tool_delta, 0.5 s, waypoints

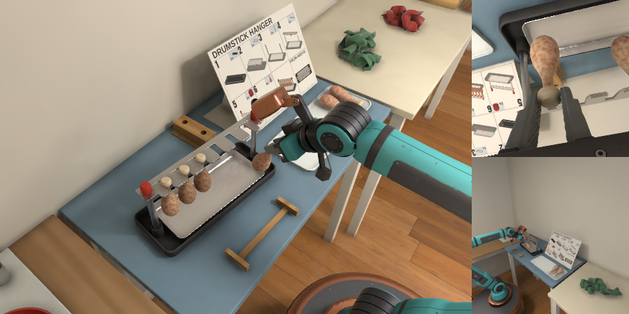R 91 641 640, -51 70 50, -70 1 -72, 24. Camera 838, 0 73 69, 100 0 0

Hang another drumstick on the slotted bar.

R474594508501523501498
